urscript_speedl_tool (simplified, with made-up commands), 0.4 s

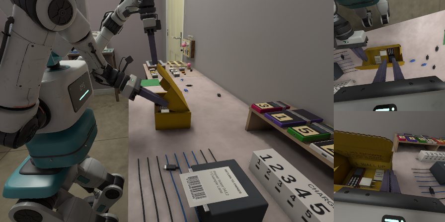R -13 285 626, 85 52 6, 6 2 -100, 2. L -55 147 774, 10 99 1, -10 0 100, 20. Camera 405, -1 46 89, 100 1 0

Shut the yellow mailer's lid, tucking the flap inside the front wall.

right: speedl(in_tool([0.000, 0.000, 0.000, 0.00, 0.00, 0.00]), a=5)
right: rq_move(255)
left: speedl(in_tool([0.059, -0.002, 0.080, 0.00, -0.68, 0.00]), a=5)
left: rq_move(215)
